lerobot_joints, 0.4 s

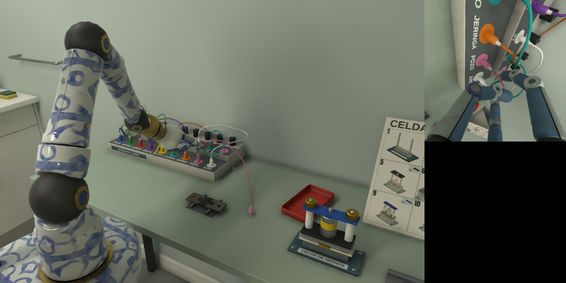R joints -21 31 1 118 -109 34 141, 618 86 100, 73 -26 -63, 59 -22 78, 24, tips 0 22 120, 17 9 147, -17 9 146. Torso joints 537. Base. Camera -259 -603 626, 75 52 -41, 55 -83 -5
{"j1.pos": -20.8, "j2.pos": 31.0, "j3.pos": 1.5, "j4.pos": 117.9, "j5.pos": -108.6, "j6.pos": 33.6, "j7.pos": 141.3, "grip.pos": 17, "thumb_x.pos": 0.0, "thumb_y.pos": 21.6, "thumb_z.pos": 119.8, "index_x.pos": 16.8, "index_y.pos": 9.4, "index_z.pos": 146.6, "middle_x.pos": -17.0, "middle_y.pos": 9.3, "middle_z.pos": 146.5, "t1.pos": 537.1, "forward.pos": 0.0, "left.pos": 0.0, "turn_left.pos": 0.0}

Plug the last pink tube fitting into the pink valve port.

{"j1.pos": -6.0, "j2.pos": 20.4, "j3.pos": 12.2, "j4.pos": 109.7, "j5.pos": -51.9, "j6.pos": 28.8, "j7.pos": 73.7, "grip.pos": 17, "thumb_x.pos": 0.0, "thumb_y.pos": 21.6, "thumb_z.pos": 119.8, "index_x.pos": 17.0, "index_y.pos": 9.3, "index_z.pos": 145.9, "middle_x.pos": -16.7, "middle_y.pos": 8.9, "middle_z.pos": 145.9, "t1.pos": 537.0, "forward.pos": 0.0, "left.pos": 0.2, "turn_left.pos": 0.0}
